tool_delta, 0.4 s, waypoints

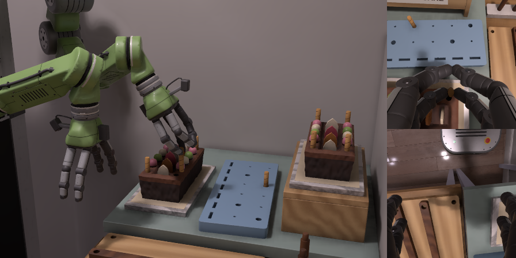R -231 470 1031, 0 100 0, 36 0 93, 126, tips 18 -74 147, 18 74 147, -18 74 147, -18 -74 147. L -19 421 1129, 52 84 -15, -27 -1 -96, 0, tips 18 6 146, 18 -6 146, -18 -11 147, -18 11 147. Base. Camera 587, 0 32 95, 100 0 0

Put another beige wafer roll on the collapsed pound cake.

R500500500 L484496498500499501500t500497498i500504498m500507498r500493498 B500500500
